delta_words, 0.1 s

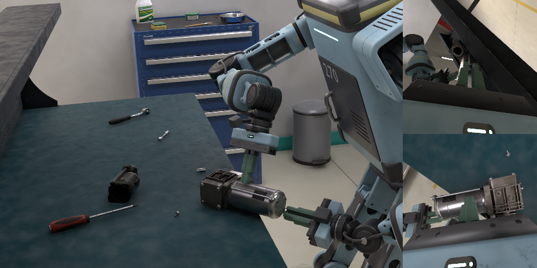R 80 612 1331, -26 90 -35, -82 -2 57, 0. L 186 697 1297, -81 -1 58, -51 49 -70, 9. Base. Camera 697, -2 34 94, 100 5 0

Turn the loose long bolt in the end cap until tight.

R down 11 tipaway 1 tipright 1 L right 1 up 1 away 2 tipaway 23 cw 1 tipright 15 open 12 B500500500
